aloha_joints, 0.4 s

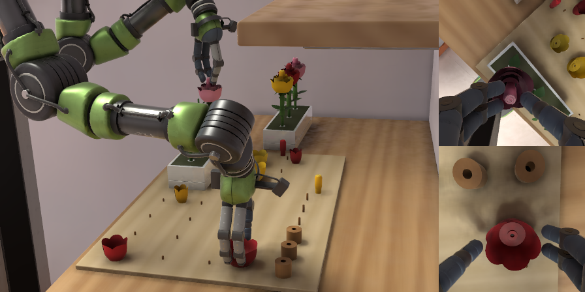R joints 14 19 70 39 -98 80, 570 -273 44, 0 0 -100, -2 -100 0, 66, tips 0 -42 146, 12 41 146, -12 41 146. L joints 15 -12 138 35 -102 133, 381 239 220, 0 0 -100, 69 -73 0, 17, tips 0 18 146, 12 -16 147, -12 -16 147. Torso joints 768. Base. Camera 797 -1203 546, -25 91 -32, 97 25 -4
[0.270, -0.209, 2.403, 0.618, -1.776, 2.317, 0.14, 0.000, 0.018, 0.146, 0.012, -0.016, 0.147, -0.012, -0.016, 0.147, 0.246, 0.337, 1.228, 0.684, -1.712, 1.388, 0.52, 0.000, -0.042, 0.146, 0.012, 0.041, 0.146, -0.012, 0.041, 0.146, 0.768, 0.000, 0.000, 0.000]

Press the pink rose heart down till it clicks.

[0.270, -0.209, 2.403, 0.618, -1.776, 2.317, 0.15, 0.000, 0.019, 0.145, 0.012, -0.017, 0.147, -0.012, -0.017, 0.147, 0.246, 0.338, 1.214, 0.683, -1.701, 1.379, 0.52, 0.000, -0.042, 0.146, 0.012, 0.041, 0.146, -0.012, 0.041, 0.147, 0.768, 0.000, 0.000, 0.000]
